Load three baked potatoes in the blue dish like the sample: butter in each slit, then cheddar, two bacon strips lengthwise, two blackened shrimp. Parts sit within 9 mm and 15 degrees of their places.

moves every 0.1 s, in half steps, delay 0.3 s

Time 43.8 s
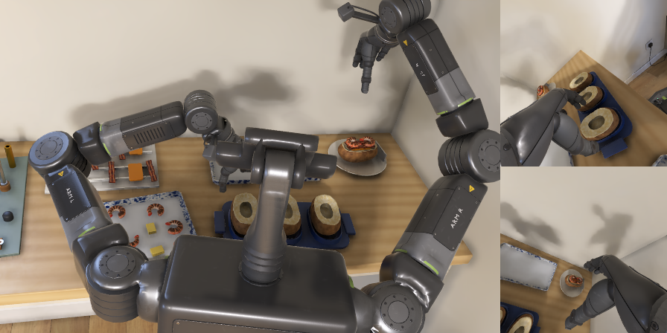C539 R577625494500600500505500600096t515488623i521606624m504606625r487607622l472604602e617626425 L513681456501600501400501491076t515499624i524408626m506408625r490460566l478461559e417662441

L485502493e489506491
hold
hold
hold
hold
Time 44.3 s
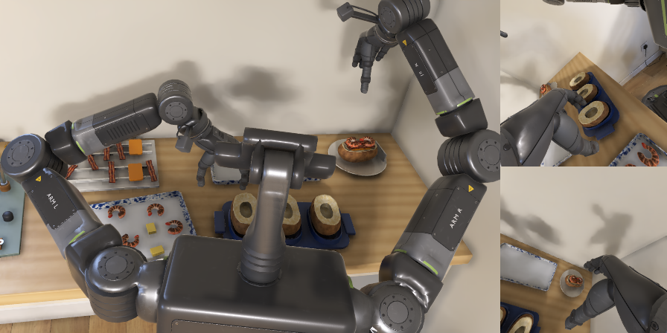C539 R576625494500600500505500600096t515488623i521606624m504606625r487607622l472604602e617626425 L504678453501600500400501491076t515499624i524408626m506408625r490460566l478461559e411661436

B497497504
B489489517
B479477534
B469466549
B463460558
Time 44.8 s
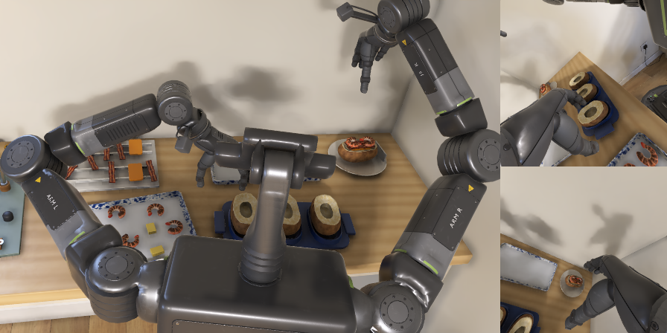C539 R575626494500600499504501600096t515488623i521606624m504606625r487607622l472604602e617626425 L503678452501600500401501490076t515499624i524408626m506408625r490460566l478461559e411661433

B462458560
B466462555
B474471542
L495504508498500500500 B484483526
hold
